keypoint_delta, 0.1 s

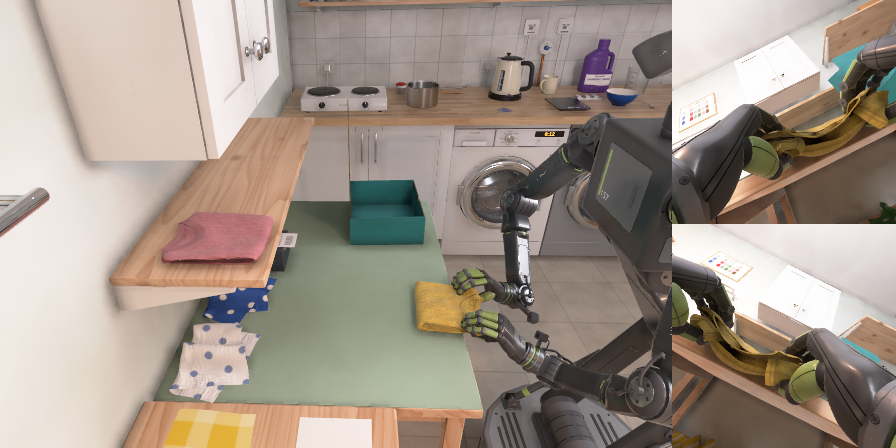R 320 804 958, -95 17 -26, -16 -99 -5, 16, tips 16 36 121, 21 63 124, 4 70 124, -12 69 122, -28 71 110. L 308 797 834, -91 18 37, 17 98 -7, 10, tips 17 -39 120, 20 -61 123, 4 -67 124, -12 -68 122, -27 -70 109. Base. Camera 1625, -1 51 86, 100 3 0

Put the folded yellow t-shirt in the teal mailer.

R503493500500495501501504501t499499501i500497499m500496500r500494500l500494500 L502494499500505500499496501t499504502i500499501m500501501r500506500l500506500 B500500500
